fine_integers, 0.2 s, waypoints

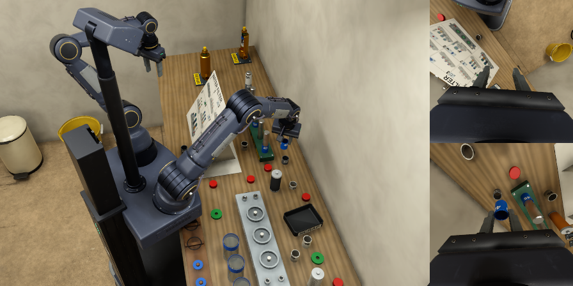R 602 -170 156, 17 12 -98, -57 82 0, 31. L 260 296 395, 0 0 -100, -36 93 0, 52. Base. Camera -314 -979 1416, 39 56 -73, 81 -58 -2
60199,-17035,15587,-8825,28044,994,3114,26037,29590,39516,-5780,30854,-44,5166,0,0,0

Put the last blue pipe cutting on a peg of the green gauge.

60634,-13479,19713,-8817,28057,1015,0,26021,29618,39497,-5781,30847,-51,5166,4,-4,1
